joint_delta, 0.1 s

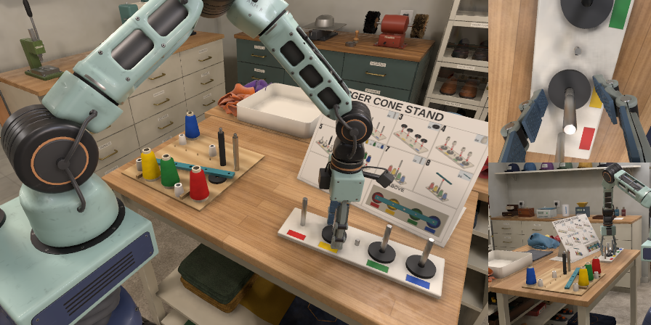R joints 13 53 -34 98 41 43 -8, 439 -315 39, 0 0 -100, -87 -49 0, 68. Torso joints 408. Base. Camera -137 -479 597, 67 50 -54, 58 -81 -3

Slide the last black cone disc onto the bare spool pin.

R484462477506474531518476 B500500500
